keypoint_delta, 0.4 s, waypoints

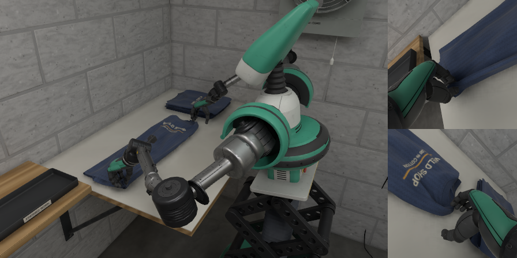R 42 727 1471, 1 100 0, -88 1 47, 61, tips 15 9 124, 21 85 125, 4 84 125, -13 85 122, -27 87 109. L -259 732 945, 1 100 3, 88 0 -47, 0, tips 17 -41 124, 21 -56 126, 5 -53 126, -13 -47 122, -28 -49 109. Base. Camera 1563, 1 47 88, 100 -1 0

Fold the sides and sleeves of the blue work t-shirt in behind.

R506495499497500502505500498t500500500i500500500m500500500r500500500l500500500 L500500500t504462478i498524488m500511494r500500500l500500500 B500500500
